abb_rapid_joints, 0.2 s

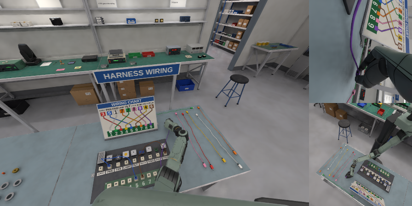R joints 112 30 49 69 -48 -150, -58 -741 829, -21 -82 -53, 96 -28 7, 2, tips 18 39 148, 22 68 151, 8 54 76, -13 52 67. Torso joints 673. Base. Head -85 42. Camera 37 -85 1660, 7 -74 -67, -100 -9 0
MoveAbsJ [111.9,30.4,49.3,69.1,-47.7,-149.9], vmax, fine, tool0;
g_MoveTo 2.5;
Set_thumb [18.3,39.5,148.4];
Set_index [22.1,68.5,150.6];
Set_middle [8.2,53.7,76.0];
Set_ring [-13.3,52.1,67.1];
Set_torso [673.3];
Set_base [0.0,0.0,0.0];
Set_head [-84.7,41.9];

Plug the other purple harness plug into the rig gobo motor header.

MoveAbsJ [111.7,26.7,60.4,62.7,-49.7,-137.2], vmax, fine, tool0;
g_MoveTo 0.0;
Set_thumb [20.3,48.5,146.4];
Set_index [23.1,59.5,147.6];
Set_middle [8.2,53.1,76.5];
Set_ring [-13.3,52.2,67.1];
Set_base [0.2,0.0,0.0];
Set_head [-84.6,41.9];
